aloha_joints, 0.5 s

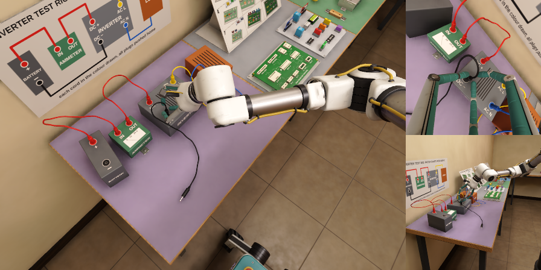R joints 37 47 -60 110 28 -66 129, 648 -204 107, 57 9 -82, 32 -94 12, 21, tips 0 -19 199, 15 8 199, -13 8 198. Torso joints 464. Base. Camera 267 91 819, 28 -37 -88, -76 -65 3
[0.651, 0.817, -1.051, 1.926, 0.483, -1.155, 2.254, 0.12, 0.000, -0.019, 0.199, 0.015, 0.008, 0.199, -0.013, 0.008, 0.198, 0.464, 0.000, 0.000, 0.000]

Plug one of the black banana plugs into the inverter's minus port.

[1.019, 0.547, -1.082, 1.465, 1.086, -1.672, 1.973, 0.13, 0.000, -0.018, 0.199, 0.016, 0.009, 0.199, -0.015, 0.009, 0.199, 0.464, 0.000, 0.000, 0.000]
